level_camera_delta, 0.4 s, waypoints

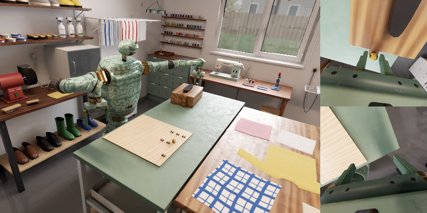R -317 582 1004, 1 100 0, -77 0 -64, 110. L 414 624 1956, 0 100 0, -90 0 44, 33. Base. Camera 757, 3 42 91, 100 -7 0

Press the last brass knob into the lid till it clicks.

R500500500 L500492500 B500500500
